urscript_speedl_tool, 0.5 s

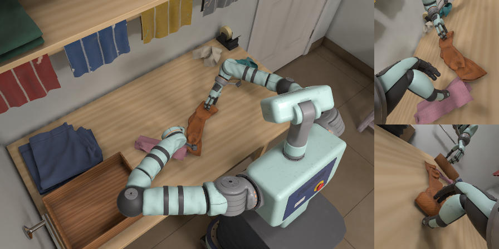R 138 1231 949, -18 96 -23, -60 -29 -75, 48, tips 13 9 104, 18 70 106, 4 70 105. L -12 1146 689, 0 100 0, -9 0 -100, 37, tips 13 -14 104, 18 -64 105, 3 -64 105. Base. Camera 2052, 1 83 56, 100 -2 0

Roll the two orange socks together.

speedl(in_tool([0.001, 0.008, 0.010, 0.13, -0.02, -0.01]), a=5) # right
rq_move(157) # right
set_thumb([0.000, 0.007, 0.000]) # right
set_index([0.000, -0.013, 0.000]) # right
set_middle([0.000, -0.012, 0.000]) # right
speedl(in_tool([0.000, 0.000, 0.000, 0.00, 0.00, 0.00]), a=5) # left
rq_move(139) # left
set_thumb([0.000, 0.000, 0.000]) # left
set_index([0.000, 0.000, 0.000]) # left
set_middle([0.000, 0.000, 0.000]) # left
set_base([0.000, 0.000, 0.000])
